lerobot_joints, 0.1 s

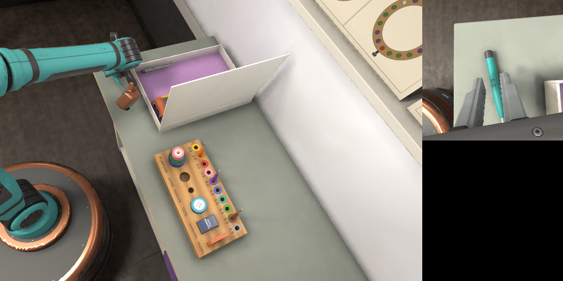R joints -9 -4 122 34 60 86, 571 188 828, 4 50 -87, 100 -7 0, 20. Camera 230 -516 1743, 43 25 -87, 74 -64 18
{"j1.pos": -8.7, "j2.pos": -4.5, "j3.pos": 122.0, "j4.pos": 34.3, "j5.pos": 60.0, "j6.pos": 85.8, "grip.pos": 18}

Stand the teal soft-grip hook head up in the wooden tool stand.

{"j1.pos": -8.6, "j2.pos": -3.9, "j3.pos": 123.1, "j4.pos": 34.8, "j5.pos": 58.6, "j6.pos": 84.6, "grip.pos": 18}
